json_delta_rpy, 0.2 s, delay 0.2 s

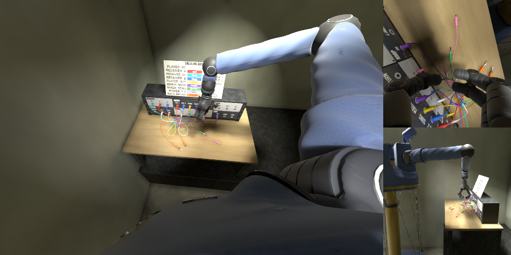R 670 -289 183, 4 3 -100, -60 80 0, 21, tips 0 -22 159, 15 21 160, -15 21 160. Head -19 53. Camera 125 -15 854, 57 -20 -80, -32 -95 1

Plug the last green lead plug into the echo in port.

{"arm": {"position": {"x": -9.3, "y": 1.7, "z": -2.5}, "rotation": {"roll": -0.1, "pitch": -0.1, "yaw": 19.4}}}
